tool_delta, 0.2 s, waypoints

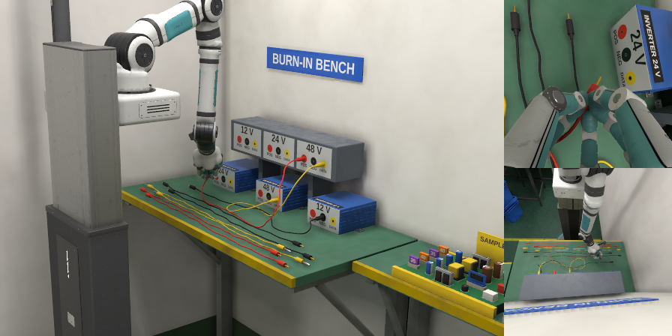R -150 650 2404, 0 75 66, 95 21 -24, 7, tips 0 -11 146, 10 -3 146, 6 8 145, -6 12 146, -11 -6 146. Base. Camera 752, 0 25 97, 100 -1 0

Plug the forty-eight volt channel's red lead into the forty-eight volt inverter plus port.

R497527487488505513493t500505498i494503497m497495497r503493497l506504496 B500500500
